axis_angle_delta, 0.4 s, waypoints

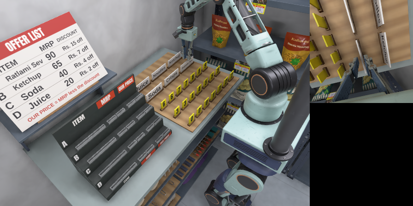R 567 -271 97, 0 1 -100, 100 1 0, 20. Base. Camera -94 656 847, 52 -48 -70, -75 -66 -10

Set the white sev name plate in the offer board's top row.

position: 0.0 0.0 -3.8; rotation: -0.84 0.32 0.44 0.8; gripper: 0.0
base: 0.0 0.0 0.0
